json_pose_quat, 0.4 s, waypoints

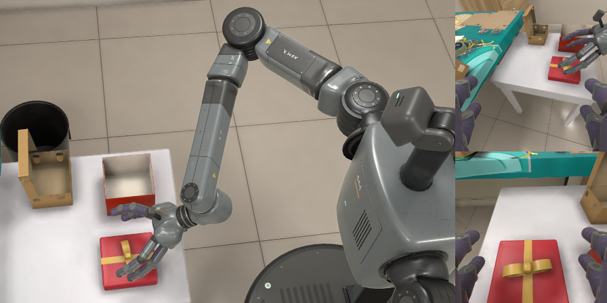R 626 -149 103, 81 1 -58, 1 -100 -1, 149, tips 22 -84 176, 22 84 176, -22 84 176, -22 -84 176. L 682 147 259, 28 -76 -59, -96 -25 -13, 151, tips 22 88 176, 22 -88 176, -22 -88 176, -22 88 176. Camera 633 620 1725, -16 -52 -84, -98 16 9
{"right": {"position": [0.626, -0.149, 0.103], "rotation": [0.005, -0.890, -0.001, -0.456], "gripper": 0.149, "thumb": [0.022, -0.084, 0.176], "index": [0.022, 0.084, 0.176], "middle": [-0.022, 0.084, 0.176], "ring": [-0.022, -0.084, 0.176]}, "left": {"position": [0.682, 0.147, 0.259], "rotation": [0.227, 0.688, -0.567, 0.391], "gripper": 0.151, "thumb": [0.022, 0.088, 0.176], "index": [0.022, -0.088, 0.176], "middle": [-0.022, -0.088, 0.176], "ring": [-0.022, 0.088, 0.176]}}

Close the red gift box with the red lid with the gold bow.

{"right": {"position": [0.618, -0.140, 0.085], "rotation": [0.003, -0.891, -0.001, -0.453], "thumb": [0.022, -0.084, 0.175], "index": [0.022, 0.084, 0.175], "middle": [-0.022, 0.084, 0.175]}, "left": {"position": [0.682, 0.147, 0.260]}}
